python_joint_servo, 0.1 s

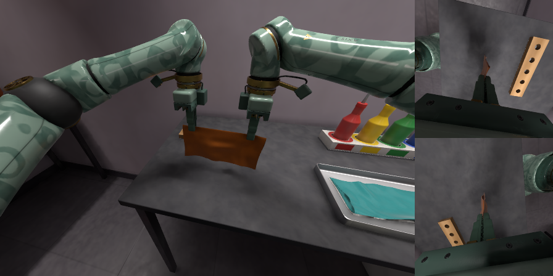R joints 128 11 -93 70 -111 122 112, 572 -39 1018, -1 1 -100, -100 6 1, 2. L joints 121 25 -83 77 151 -135 12, 586 137 1019, 0 0 -100, 100 -6 0, 2. Torso joints 183. Base. Camera 226 17 1233, 81 16 -57, 20 -98 0
right.servo_j([2.236, 0.194, -1.621, 1.230, -1.941, 2.121, 1.954])
right.gripper.move(0.002)
left.servo_j([2.119, 0.431, -1.440, 1.345, 2.643, -2.357, 0.209])
left.gripper.move(0.002)
torso.move(0.183)
base.move(0.000, 0.000, 0.000)

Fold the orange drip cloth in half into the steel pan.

right.servo_j([2.245, 0.280, -1.646, 1.273, -1.945, 2.124, 1.902])
right.gripper.move(0.000)
left.servo_j([2.120, 0.329, -1.445, 1.268, 2.613, -2.331, 0.222])
left.gripper.move(0.004)
